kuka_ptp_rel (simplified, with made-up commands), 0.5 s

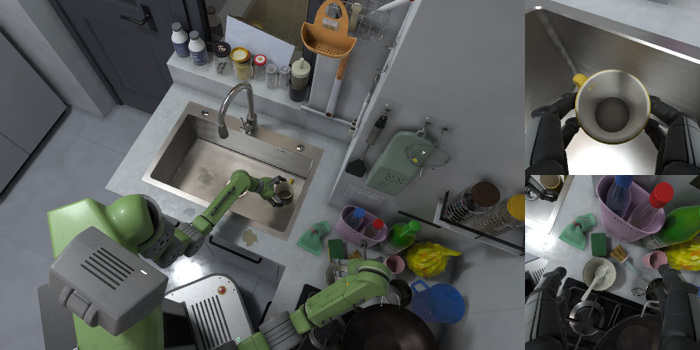R joints -7 26 48 53 133 148 153, 640 -76 1033, 20 23 -95, 93 -36 11, 126, tips 18 -74 147, 18 74 147, -18 74 147, -18 -74 147. L joints 32 -2 15 75 58 -71 50, 569 344 741, 68 -21 -70, -29 -96 0, 66, tips 19 42 146, 18 -41 147, -18 -41 146, -18 41 146. Torso joints 700. Camera 292 -154 2217, 14 38 -91, 93 -37 -1

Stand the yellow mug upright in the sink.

R: PTP_REL {A1 0.00, A2 -0.06, A3 0.07, A4 0.03, A5 -0.03, A6 0.05, A7 -0.03}
L: PTP_REL {A1 3.98, A2 15.46, A3 -10.98, A4 -21.84, A5 11.88, A6 -3.30, A7 -29.80}
L: GRIP(51.3)
